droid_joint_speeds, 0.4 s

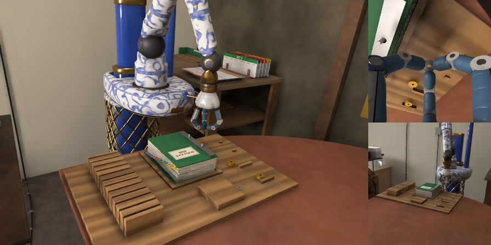R joints 4 29 20 136 -29 19 -50, 368 76 104, 0 0 -100, 0 100 0, 14, tips 0 -16 132, 12 7 133, -13 7 133. Torso joints 549. Base. Camera 1111 -516 524, -77 51 -39, 53 84 6

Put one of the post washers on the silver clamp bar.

[0.52, 0.19, 0.13, -0.52, 0.08, 0.37, -0.58, 1.00, 0.000, 0.000, 0.000, 0.000, 0.000, 0.000, 0.000, 0.000, 0.000, 0.000, 0.000, 0.000, 0.000]
